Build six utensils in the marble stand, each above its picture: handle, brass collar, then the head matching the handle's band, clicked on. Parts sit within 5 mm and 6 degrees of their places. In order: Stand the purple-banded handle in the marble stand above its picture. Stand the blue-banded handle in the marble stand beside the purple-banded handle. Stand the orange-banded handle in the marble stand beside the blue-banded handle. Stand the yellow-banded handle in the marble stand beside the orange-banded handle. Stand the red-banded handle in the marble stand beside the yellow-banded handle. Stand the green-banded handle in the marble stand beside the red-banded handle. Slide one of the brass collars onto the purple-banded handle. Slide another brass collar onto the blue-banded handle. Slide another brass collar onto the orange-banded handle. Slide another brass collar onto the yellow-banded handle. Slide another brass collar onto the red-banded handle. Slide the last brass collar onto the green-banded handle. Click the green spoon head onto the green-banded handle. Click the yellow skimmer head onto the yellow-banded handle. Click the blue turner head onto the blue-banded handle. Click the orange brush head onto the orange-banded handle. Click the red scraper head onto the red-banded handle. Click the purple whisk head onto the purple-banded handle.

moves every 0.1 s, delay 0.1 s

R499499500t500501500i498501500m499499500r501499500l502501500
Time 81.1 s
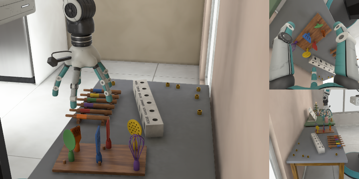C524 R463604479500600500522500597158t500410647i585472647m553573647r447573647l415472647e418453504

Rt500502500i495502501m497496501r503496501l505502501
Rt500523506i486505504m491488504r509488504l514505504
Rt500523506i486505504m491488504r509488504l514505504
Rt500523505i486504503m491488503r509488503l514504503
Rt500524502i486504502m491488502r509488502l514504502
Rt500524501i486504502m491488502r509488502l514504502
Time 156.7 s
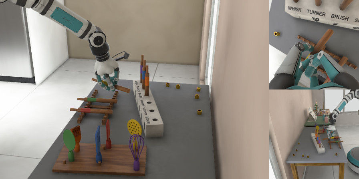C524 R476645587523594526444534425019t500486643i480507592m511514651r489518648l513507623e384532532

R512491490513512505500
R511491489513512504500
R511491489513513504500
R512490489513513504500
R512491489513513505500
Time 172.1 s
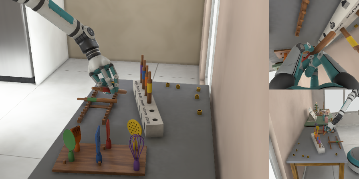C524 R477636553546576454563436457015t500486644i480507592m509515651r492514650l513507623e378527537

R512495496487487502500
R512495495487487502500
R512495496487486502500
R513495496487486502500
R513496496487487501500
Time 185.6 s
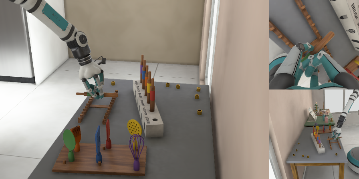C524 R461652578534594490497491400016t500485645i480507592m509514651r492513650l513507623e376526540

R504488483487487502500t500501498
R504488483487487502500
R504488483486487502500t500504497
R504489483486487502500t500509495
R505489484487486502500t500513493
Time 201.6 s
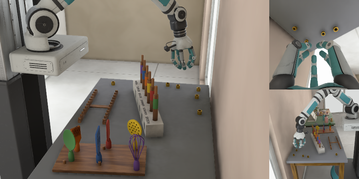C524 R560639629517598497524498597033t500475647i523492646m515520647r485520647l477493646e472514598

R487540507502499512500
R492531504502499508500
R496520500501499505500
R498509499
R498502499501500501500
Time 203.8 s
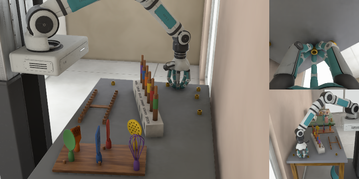C524 R555664631500600500522500597022t500481647i519494647m511515646r489516647l481494646e484534602

Rt500504498i495501497m497496497r504495497l505502497
Rt500508495i489503493m493490493r507490493l511504493
R499499499t500509494i488504492m492489492r508489491l512504492
Rt500507496i490503495m494491494r507491494l509503495
Rt500508496i489503494m493490494r507490494l510503495
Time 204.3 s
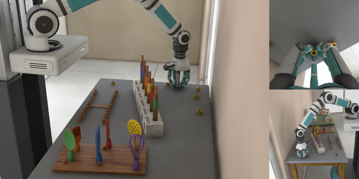C524 R555664631500600500522500597014t500485646i515496645m509512645r491512645l486495645e484534602

Rt500509495i488503493m492489493r508489493l511504494
hold
R498493499
R497484499
R492473498
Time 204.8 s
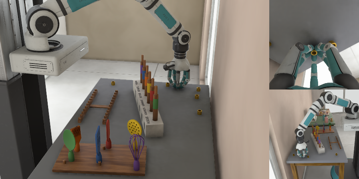C524 R555663631500600500522500597014t500485646i515495645m509512645r491512646l486495645e483533602

R485463496
R478455494
R474452492499499500500
R471453491t500510494i487504493m492488492r508488492l512505493
R469454491500499500500t500512493i485504491m490487490r509487490l514505491
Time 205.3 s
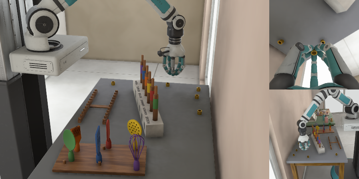C524 R546643629501600500522500598014t500485646i515495645m509512645r491512646l486495645e473515598

R467456490t500513492i483505489m489485488r511485488l516506490
R464458490500499501500
R461463489
R459468488t500514492i482505489m489485488r511484488l516507489
R460475488
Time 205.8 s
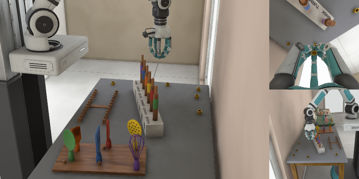C524 R528620623501600500520500598013t500485645i514496645m508512645r492512645l486495645e452495591

R463483489500499501500
R471491491
R479496494t500512493i485504491m491487490r509486490l514505491
R487499496t500510494i487503493m492489492r507488492l511505493
Rt500509495i488502494m493489493r507489493l510504494
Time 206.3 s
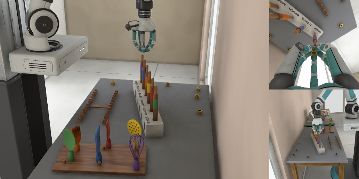C524 R510612618500600500519500598013t500485645i514496645m508512645r492512645l486495644e436487584

hold
Ri488503493m492489493l511505494
hold
R499502499
R499507499
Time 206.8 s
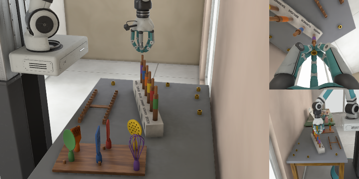C524 R509612617500600500519500598014t500485645i515495645m509512645r491512645l486495645e436487584

R499510499
R499509499
R499510499m492490493l510504494
R499514499r507490493
R499516500i489502494
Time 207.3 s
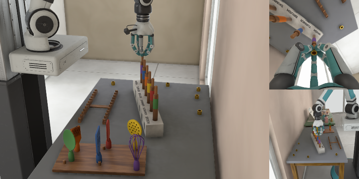C524 R509617617500600500519500598014t500485645i515495645m509512645r491512645l486495645e439488585

R499514500m493490493
R499510499500500499500
hold
hold
hold
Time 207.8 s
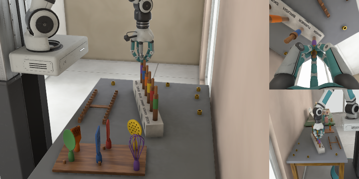C524 R509624617500600500519500598014t500485645i515495645m509512645r491512645l486495645e443490587

Rt500505498i494501497m496495497r503495497l505502497
Rt500501500i499500500m500499500r500499500l501500500
Rt500499500i501500500m500501500r500501500l499500500
Rm500501500r500501500
Rt500499499i501500499m500501499l499500499
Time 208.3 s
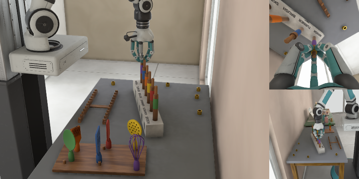C524 R509624617501600500519500598017t500483646i516495646m509513646r490513646l484494646e442490587

Rm501501499r499501499
Rt500495500i505498500m503504500r497504500l495498500
Rt500494501i506498501m504505501r496505500l494498501
Rr497505501
Rm502503501r498503501
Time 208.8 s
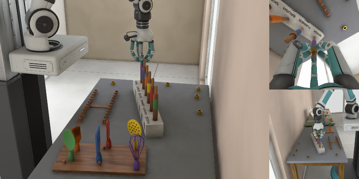C524 R509624617501600500519500598027t500478646i521493646m512517646r487517646l479493645e442490587

Rt500499500l498500501
Rt500499500m501501500
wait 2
R498488499
R498476500
R497472501
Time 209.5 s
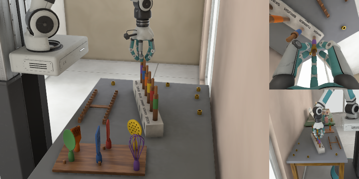C524 R509620617501600500519500598032t500476646i522493646m514519646r486519647l477493646e441489587

R494475503
R483485510
R471497518
R465510522
R463521523500501501500
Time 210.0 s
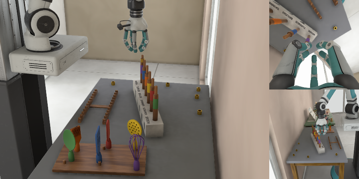C524 R500613623501600500519500598032t500476646i522493646m514519646r486519647l477493646e432486584

R466529521
R470534519500501500500
R472538517
R474540516501501500500
R477541514
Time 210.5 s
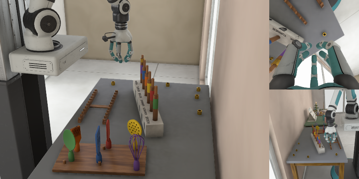C524 R483632634501600499521501598032t500476646i522493646m514519646r486519647l477493646e434488593

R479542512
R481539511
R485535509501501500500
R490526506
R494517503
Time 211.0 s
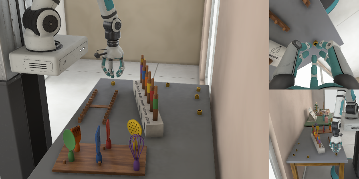C524 R473653641500600500522500597032t500476646i523493646m514519646r486519647l477493646e443497608

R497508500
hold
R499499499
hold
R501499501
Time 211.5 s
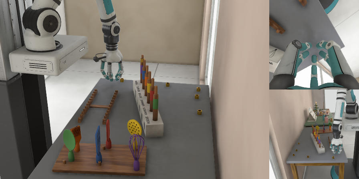C524 R472657641500600500522500597032t500476646i523493646m514519646r486519647l477493646e445500612

R507497506
R513495512
R519496518
R521498520
R517500516
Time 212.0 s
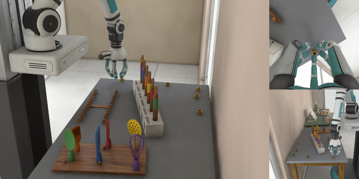C524 R478655648500600500522500597032t500476646i523493646m514519646r486519647l477493646e446501613

R511502510
R505502504
hold
hold
hold
R500507499
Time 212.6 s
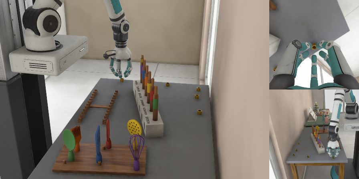C524 R483656652500600500522500597032t500476646i523493646m514519646r486519647l477493646e449504615

R500514499
R500516499
R499514500
R499508499
hold
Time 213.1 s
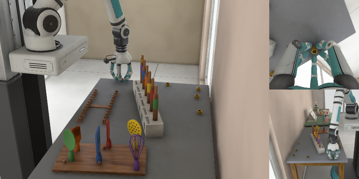C524 R483663652500600500522500597032t500476646i523493646m514519646r486519647l477493646e452509619

hold
hold
Rt500502500i499500500m499499500r501498500l501500500
Rt500505500i496501500m497496500r503496500l504501500
Rr503496500
Rt500505500i496501500m497496500r503496500l505502500
